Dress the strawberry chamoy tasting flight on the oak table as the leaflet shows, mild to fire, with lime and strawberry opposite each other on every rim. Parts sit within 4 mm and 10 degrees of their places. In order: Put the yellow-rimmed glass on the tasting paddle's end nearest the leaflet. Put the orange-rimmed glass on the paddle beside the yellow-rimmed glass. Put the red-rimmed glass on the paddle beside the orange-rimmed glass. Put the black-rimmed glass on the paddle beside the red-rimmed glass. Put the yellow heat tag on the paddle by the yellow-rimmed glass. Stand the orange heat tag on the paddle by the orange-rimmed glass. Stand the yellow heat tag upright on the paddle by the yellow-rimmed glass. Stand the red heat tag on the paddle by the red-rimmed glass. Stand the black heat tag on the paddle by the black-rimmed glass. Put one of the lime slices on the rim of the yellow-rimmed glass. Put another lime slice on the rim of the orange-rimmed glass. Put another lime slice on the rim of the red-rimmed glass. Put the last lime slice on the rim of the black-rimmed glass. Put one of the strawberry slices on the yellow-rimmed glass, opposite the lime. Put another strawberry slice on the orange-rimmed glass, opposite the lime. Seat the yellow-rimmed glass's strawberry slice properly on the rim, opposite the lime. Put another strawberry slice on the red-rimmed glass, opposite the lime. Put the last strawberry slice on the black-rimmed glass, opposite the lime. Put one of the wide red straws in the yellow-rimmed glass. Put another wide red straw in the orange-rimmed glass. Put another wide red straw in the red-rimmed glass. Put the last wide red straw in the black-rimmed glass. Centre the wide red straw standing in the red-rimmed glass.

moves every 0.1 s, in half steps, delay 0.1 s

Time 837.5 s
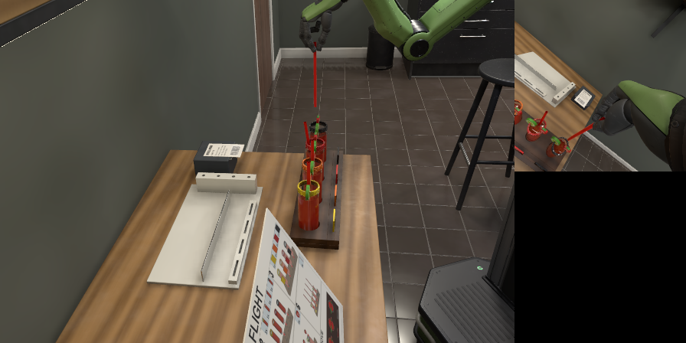C533 R533603559500600504400500506000t516540625i524553626m506556626r490540564e603608575

R500526500
R500540500
R500548500500498500500
R502562499
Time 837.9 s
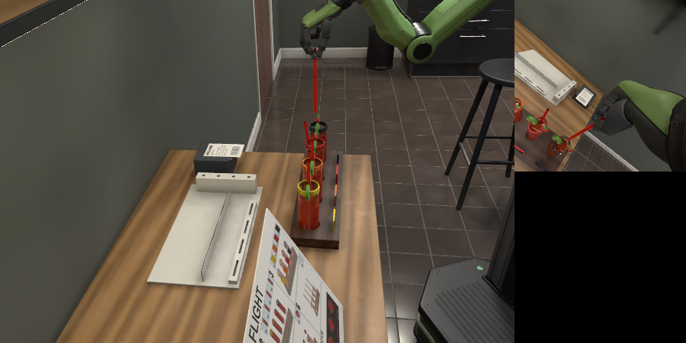C533 R533609559500600505400500506000t516540625i524553626m506556626r490540564e605611575

R502570499
R502576499500498500500
R502578499
R504580499500496500500
